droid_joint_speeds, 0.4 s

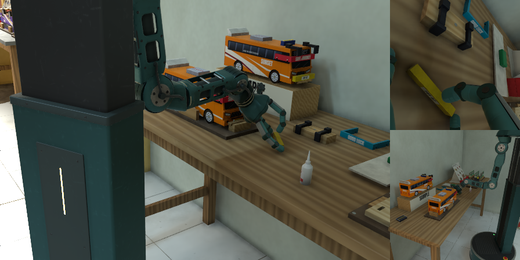R joints 25 -1 96 12 -51 79, 479 -247 47, 36 -73 -58, -66 -64 39, 105, tips 0 -97 148, -10 -6 134, -65 37 153. Torso joints 725. Base. Camera -679 -536 481, 83 42 -36, 46 -89 3

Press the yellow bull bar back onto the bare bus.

[-0.02, 0.01, 0.48, -0.13, -0.72, -0.32, 0.28, 0.000, 0.029, 0.017, 0.000, 0.000, 0.000, 0.000, 0.000, 0.000, 0.000, 0.000, 0.000, 0.000]
